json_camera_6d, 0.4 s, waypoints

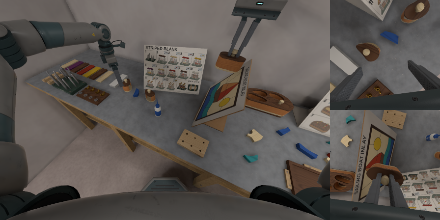R 289 -238 458, -1 62 79, -90 -35 26, 20. L -301 -202 716, 0 62 78, 47 69 -55, 125. Base. Head 0 52. Camera 579, 0 -62 -79
{"right": {"position": [0.289, -0.238, 0.458], "rotation": [-0.434, 0.705, -0.561, -0.901, -0.347, 0.260], "gripper": 0.020}, "left": {"position": [-0.301, -0.202, 0.716], "rotation": [0.885, -0.366, 0.288, 0.465, 0.693, -0.551], "gripper": 0.125}, "base": [0.000, 0.000, 0.000], "head": [0.000, 0.902]}

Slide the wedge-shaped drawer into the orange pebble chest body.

{"right": {"position": [0.455, -0.253, 0.465], "rotation": [-0.435, 0.708, -0.556, -0.901, -0.344, 0.266], "gripper": 0.000}, "left": {"position": [-0.301, -0.204, 0.719], "rotation": [0.881, -0.373, 0.291, 0.473, 0.695, -0.542], "gripper": 0.125}, "base": [0.000, 0.000, 0.000], "head": [-0.001, 0.901]}
